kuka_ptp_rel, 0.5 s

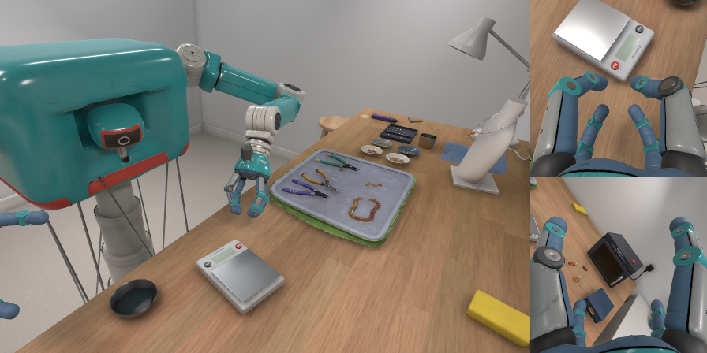R joints -10 51 26 139 77 -39 83, 411 -338 246, 85 52 -7, 52 -86 2, 126, tips 0 -73 123, 72 0 123, 0 72 123, -72 0 123. L joints 54 51 -55 122 -112 57 -37, 416 67 74, 23 -63 -75, -48 -74 47, 38, tips 0 26 123, 26 0 123, 0 -26 123, -26 0 123. Torso joints 455. Camera 754 -365 480, -48 72 -50, 82 57 4

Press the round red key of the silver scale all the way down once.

R: PTP_REL {A1 -0.12, A2 -0.03, A3 0.11, A4 0.14, A5 0.00, A6 -0.03, A7 0.05}
L: PTP_REL {A1 2.70, A2 -6.32, A3 -1.71, A4 -5.47, A5 -2.08, A6 0.89, A7 0.91}
L: GRIP(24.5)
L: SET_thumb({thumb_x 0.0, thumb_y -8.3, thumb_z 0.0})
L: SET_index({index_x -7.4, index_y 0.0, index_z -0.6})
L: SET_middle({middle_x 0.0, middle_y 7.4, middle_z -0.6})
L: SET_ring({ring_x 7.4, ring_y 0.0, ring_z -0.6})
